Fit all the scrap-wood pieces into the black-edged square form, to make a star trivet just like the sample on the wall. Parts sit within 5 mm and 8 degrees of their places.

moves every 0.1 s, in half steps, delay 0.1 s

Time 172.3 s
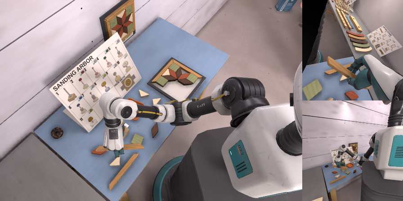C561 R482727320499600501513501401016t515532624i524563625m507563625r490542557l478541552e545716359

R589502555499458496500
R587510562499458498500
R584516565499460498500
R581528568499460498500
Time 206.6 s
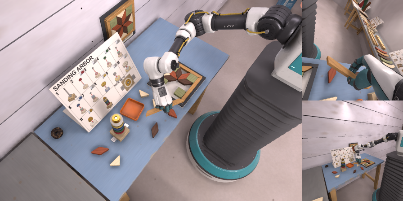C561 R530735379499600500541500409016t515532624i524563625m507563625r490542558l478541552e571682463

B453501484
B462501487
B472501490
B482500494
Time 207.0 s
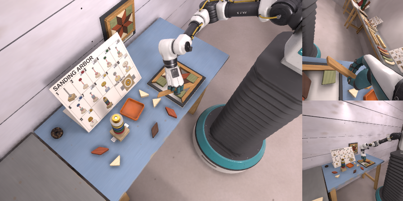C561 R542735399499600500537500407016t515532624i524563625m507563625r490542558l478541552e585683479

B493500498
hold
hold
hold
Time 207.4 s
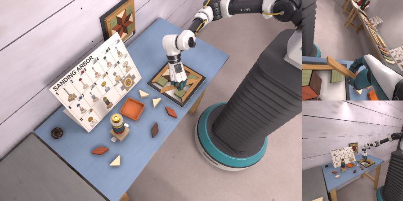C561 R544735402500600500536500407016t515532624i524563625m507563625r490542558l478541552e587683481

hold
hold
hold
hold
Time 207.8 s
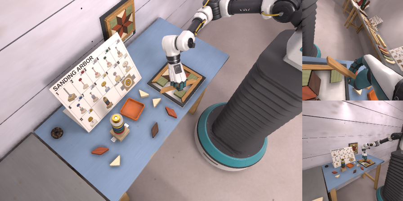C561 R544735402500600500536500407016t515532624i524563625m507563625r490542558l478541552e587682481

hold
R497498490500504500500
R493496485500510500500
R488496476500518500500
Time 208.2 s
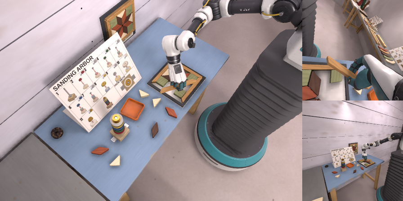C561 R544735401500600500534500406016t515532624i524563625m507563625r490542558l478541552e587684480

R483496472500522500500
R479498469500528500500
R477496468500534500500
R478496471501538502500
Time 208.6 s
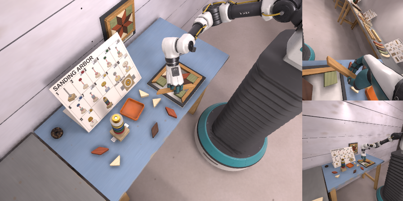C561 R540735396500600500518500402016t515532624i524563625m507563625r490542558l478541552e588691475

R478496478501540502500
R481498487501540502500
R484498495498540501500
R487496504498540501500
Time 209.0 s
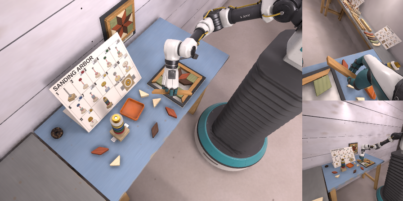C561 R535735392500600500491500400016t515532624i524563625m507563625r490542558l478541552e591694473

R487498513501540502500
R490502522501540502500
R495508529500540500500
R497518537500538500500
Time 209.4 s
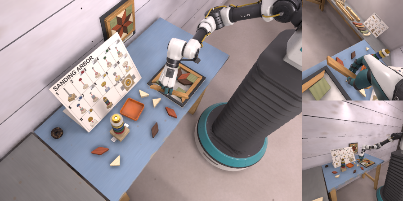C561 R532736395500600500463500407016t515532624i524563625m507563625r490542558l478541552e593692479

R498530540500536500500
R500542540500532500500
R503550535501526502500
R503544522501516502500
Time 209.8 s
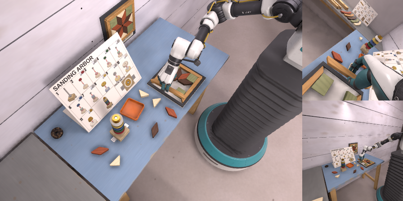C561 R532743403500600500442500418016t515532624i524563625m507563625r490542558l478541552e597691485

R504534511
R501516502500502500500
R502506499
hold
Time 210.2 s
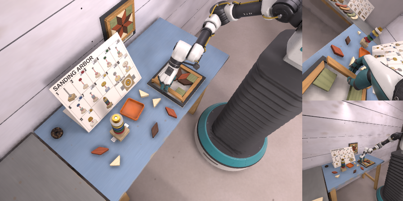C561 R532749406499600500438499421016t515532624i524563625m507563625r490542558l478541552e600694485

hold
hold
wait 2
R502502499500498500500
R504508501500496500500
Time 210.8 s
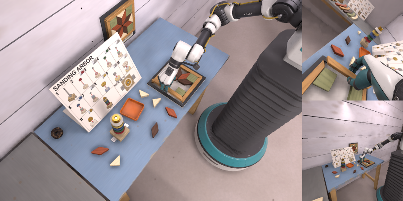C561 R532749406499600500439499421016t515532624i524563625m507563625r490542558l478541552e600694485

R504512501500496500500
R504512501
R502508499
R501508497
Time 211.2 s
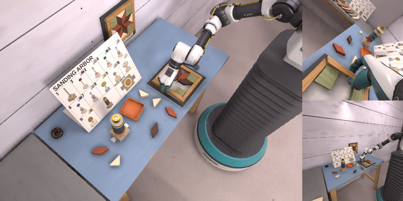C561 R533752406500600500440499420016t515532624i524563625m507563625r490542558l478541552e602696484

R501514497
R501520497t501504499
Rt500501500i500499500m500499500
R502504499t500499500i500501500m500501500
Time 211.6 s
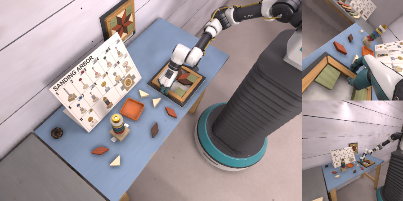C561 R533756406500600500440499420017t516532624i524563625m507563625r490542558l478541552e604699482

R500498500t500498500i500503500m500503500
hold
hold
Rt500499500r500500501l500500501
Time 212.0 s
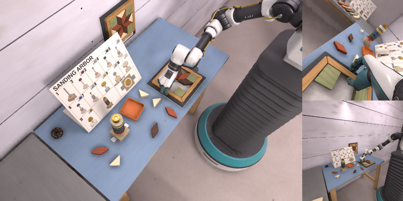C561 R532756406500600500440499420021t515530624i524566625m507566625r490542558l478541552e603699482

Rt500498500r500498503l500499504
Rr500497504l500499503
Rr500498504l500500503
Rt500499500r500500502l500500503
Rr500500502l500500502
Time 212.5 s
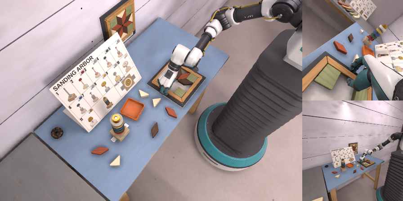C561 R532756406500600500440499420023t515528624i524566625m507566625r490539563l478540557e603699482

R502490499m500501500r500500502
R504478499r500500502l501500501
R502464493t500488500i500512500m500512500
R498454486500504500500r500501501
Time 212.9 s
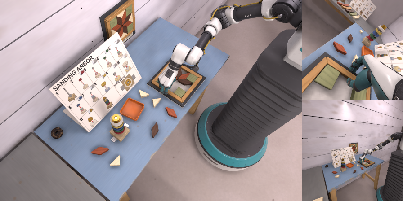C561 R533752406500600500440499420030t515525624i524569625m507570625r490539565l478540558e602696484

R491458473501510502500r500501501l500499501
R488474456500518500500
R485490442500522500500
R482496432502526499500
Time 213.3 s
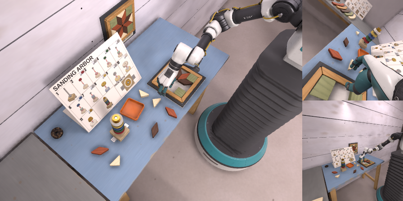C561 R530747398499600499432499427047t515516624i524578625m507578625r490540566l478539559e603704474

R481496428502528499500
R482496426500528500500
R480498426501528502500
R480498425501530502500
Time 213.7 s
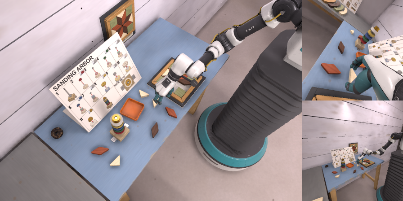C561 R526747384500600500419500441047t515516624i524578625m507578625r490540566l478539559e606716448

R479496423501530502500
R481496420501530502500
R478496419500532500500
R479498421500532500500
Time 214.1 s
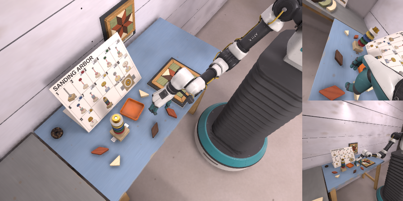C561 R521747368500600500408500460047t515516624i524578625m507578625r490540566l478539559e607716423

R480500425501530502500
R483504428501528502500
R487506439501524502500
R490508455499518503500
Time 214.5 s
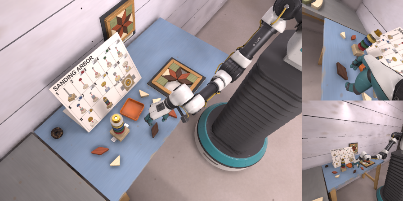C561 R517748354500600500402500479047t515516624i524578625m507578625r490540566l478539559e606710405

R495510470499512503500
R497512484500508500500
R499508492500504500500
R501502497
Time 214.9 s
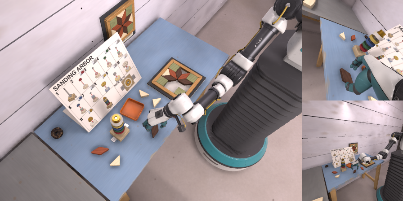C561 R516751350500600500401500485047t515516624i524578625m507578625r490540566l478539559e605707400

hold
R502496499
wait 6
R503496503
hold
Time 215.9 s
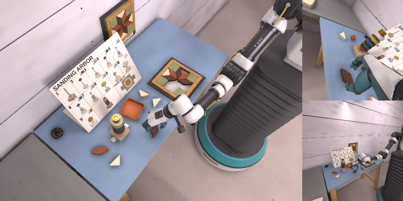C561 R515751349500600500401500485047t515516624i524578625m507578625r490540566l478539559e605707400

hold
hold
R504506499
R504518499t500504500i500496500m500496500
R504528499t500505500i500498500m500498500
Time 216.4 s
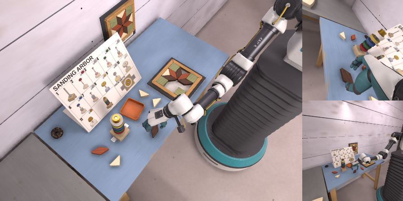C561 R516753350500600500401500485047t515516624i524578625m507578625r490540566l478539559e605707401

R504528499i500496500m500496500
R504520499t500504500i500496500m500495500
R502510499i500496500
R502502499t500503500i500496500m500496500
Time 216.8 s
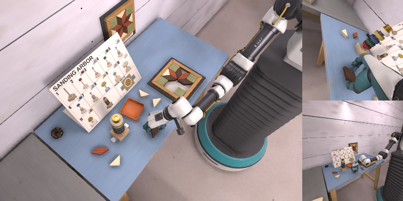C561 R516758349500600500401500485036t515521624i524573625m507572625r490540566l478539559e605707400

Rt500501500i500499500m500499500
Rt500505499i500498499m500498499r500500498l501500498
R503498501r500500497
Ri500498500m500497499r500500497l501500497
R503496501r500500497
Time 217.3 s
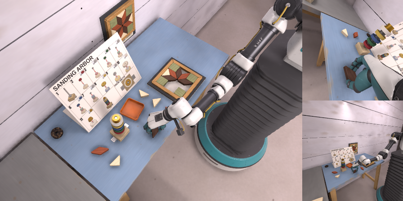C561 R516759349500600500401500485032t515524624i524571625m507570625r490540563l479539557e605707400

Rr500500497l500500498
Rl500501498
Rr500501498
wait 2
R502484499
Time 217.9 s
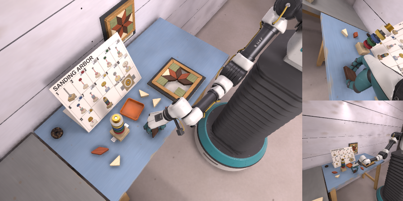C561 R516759349500600500401500485032t515523624i524570625m507570625r490541560l479540554e605707400

R503468501
R504452505
R508446512
R515448527
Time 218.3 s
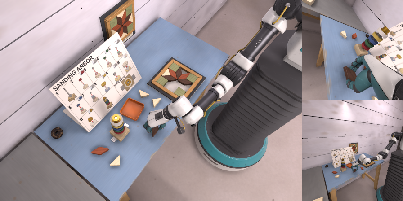C561 R516752350500600500401500485032t515523624i524570625m507570625r490541560l479540554e606708401

R522458543500502500500
R530470560
R537482574
R541490588
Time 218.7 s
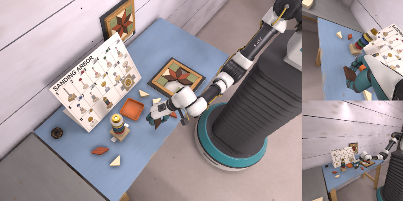C561 R520745359499600500401499486032t515523624i524570625m507570625r490541560l479540554e610714411

R545496595
R547498600
R549498606
R550496608
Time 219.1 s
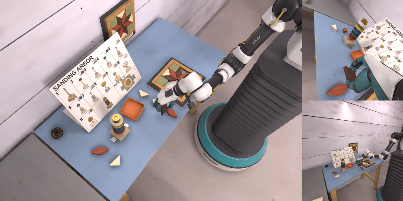C561 R529745379499600500401499486032t515523624i524570625m507570625r490541560l479540554e615721432

R550498608500502500500
R548500604
R546502598
R538506580
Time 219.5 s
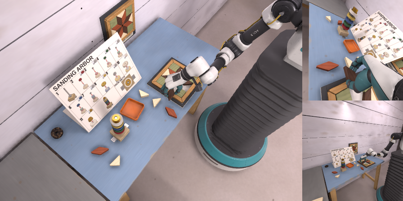C561 R539745400499600500401499487032t515523624i524570625m507570625r490541560l479540554e619718462

R530510562
R521514539
R514514523
R506510511
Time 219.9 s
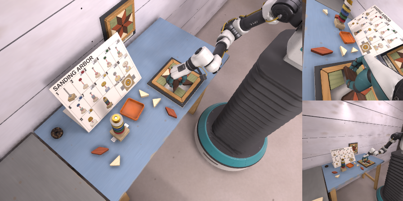C561 R544748412499600499401499487032t515523624i524570625m507570625r490541560l479540554e620710478

R501504502502500499500
hold
hold
R502498499
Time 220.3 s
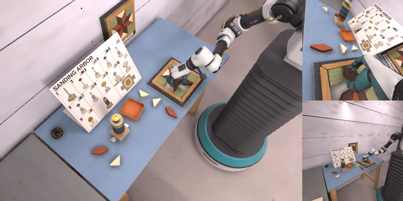C561 R545749413500600500401500487032t515523624i524570625m507570625r490541560l479540554e620710478

hold
hold
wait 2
R501498496
R500500494
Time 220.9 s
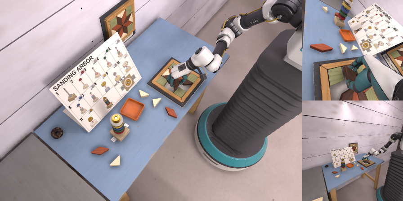C561 R545749413500600500401500487032t515523624i524570625m507570625r490541560l479540554e620710478

hold
hold
hold
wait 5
R500500500
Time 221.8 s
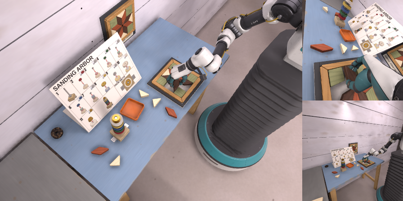C561 R545750413500600500401500487032t515523624i524570625m507570625r490541560l479540554e621711478

R498504501500502500500
R498508501
R499510498
R501512497
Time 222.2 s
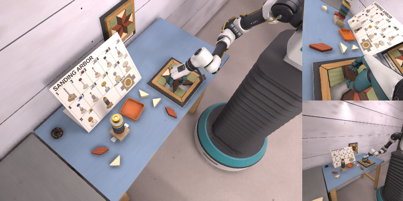C561 R544751413500600500401500488032t515523624i524570625m507570625r490541560l479540554e621711477

R501510497
R501514497
R501516497i499497499m499498500r500501499l500501499
R501516497
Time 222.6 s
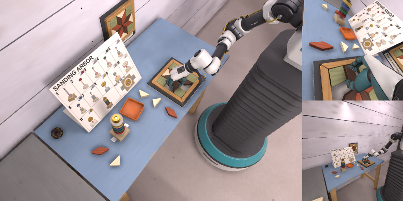C561 R544755413500600500401500488032t515523624i524570625m507570625r490541559l479541554e623713476

R501512497t501503500i500498500m500499500
Rt500501500i501500500l500499501
Rt500499500i500501500m501501500r500499501
Rt500498500i500503500m500503500
